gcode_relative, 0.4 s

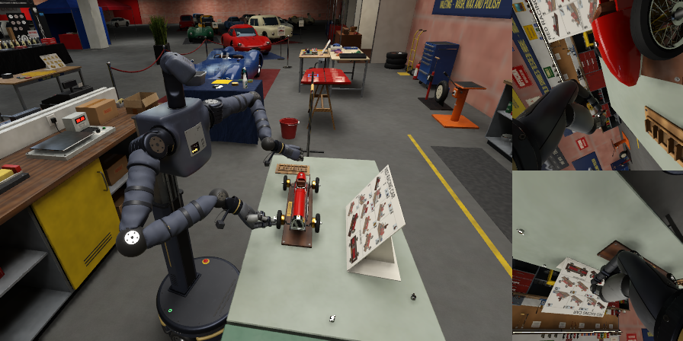R 518 -151 198, 97 23 0, -6 26 -96, 0, tips 14 39 124, 18 50 125, 6 43 71, -10 40 63, -21 39 57. L 462 463 164, 24 83 -50, -95 30 6, 4, tips 15 -34 125, 16 -60 125, 6 -45 64, -10 -42 58, -22 -41 52. Base. Camera 793 -934 892, -34 80 -49, 92 38 -3

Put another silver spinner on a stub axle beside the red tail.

T2 G91 G1 X-26.3 Y-15.4 Z-14.3 A15.8 B12.3 C-11.9 S0.0
